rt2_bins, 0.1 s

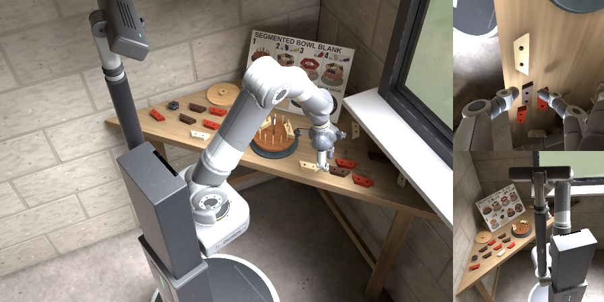R 549 -49 56, 14 -18 -97, 87 50 4, 37, tips 0 -31 176, 30 124 157, 0 29 178, -30 125 157. Base. Camera -348 -732 1355, 37 55 -75, 79 -61 -6

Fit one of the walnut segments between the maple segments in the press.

0 125 133 122 128 128 130 193 128 128 128 128 128 128 128 128 128 128 128 128 128 128 128
